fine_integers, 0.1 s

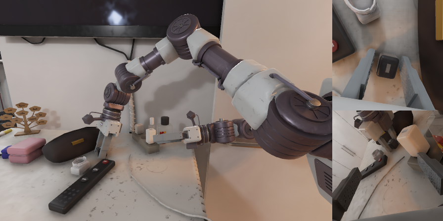R 308 473 73, -7 99 -16, 87 -1 -49, 103. L 295 685 9, -21 26 -94, 77 64 1, 43. Camera -218 417 320, 96 6 -26, 7 -100 2
30840,47259,7256,-15054,-9533,-7185,10321,29540,68541,866,-12011,-25587,-2174,4274

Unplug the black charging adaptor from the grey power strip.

30899,47174,6399,-15365,-9511,-6916,10400,29650,68510,1839,-12012,-25584,-2166,4274
